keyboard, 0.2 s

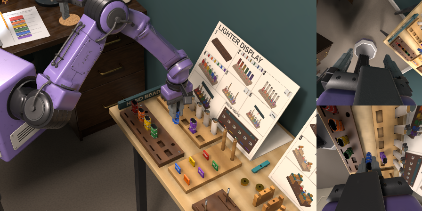R 59 1117 1138, 0 100 1, 86 0 51, 17. L -275 901 1372, 0 100 0, 86 0 -51, 94. Base. Camera 1225, 0 69 72, 100 0 0

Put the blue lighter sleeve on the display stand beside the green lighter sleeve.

R> a23 f14 s28 x17
